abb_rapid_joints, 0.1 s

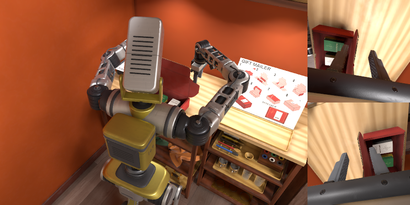R joints 101 20 -94 72 -82 89 -28, 539 -79 241, 8 4 -100, -98 17 -7, 44. L joints 88 28 -68 56 -102 102 -73, 592 224 240, 6 -6 -100, 98 -17 7, 44. Torso joints 401. Base. Camera -528 -335 1036, 66 33 -67, 44 -90 -2
T_ROB_R: MoveAbsJ [101.3,19.5,-94.0,72.2,-82.1,88.6,-27.6], vmax, fine, tool0;
T_ROB_R: g_MoveTo 44.0;
T_ROB_L: MoveAbsJ [87.8,27.6,-67.9,56.5,-102.0,101.7,-73.1], vmax, fine, tool0;
T_ROB_L: g_MoveTo 43.6;
Set_torso [401.0];
Set_base [0.0,0.0,0.0];

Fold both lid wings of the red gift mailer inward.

T_ROB_R: MoveAbsJ [101.3,19.5,-94.0,72.2,-82.1,88.5,-27.6], vmax, fine, tool0;
T_ROB_L: MoveAbsJ [87.8,27.7,-67.9,56.6,-102.0,101.7,-73.0], vmax, fine, tool0;
Set_base [-0.1,0.0,0.0];
